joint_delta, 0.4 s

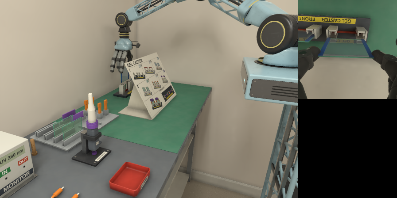R joints 44 62 43 70 -42 64 -85, 835 -312 176, 0 1 -100, 6 100 1, 95, tips 0 -62 176, 30 94 176, 0 56 178, -30 96 176. Torso joints 647. Base. Camera 245 932 468, 30 -89 -34, -94 -33 3

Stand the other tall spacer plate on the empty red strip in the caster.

R501510500496504497495485t500509500i500500501m500486499r500500500 B500500500
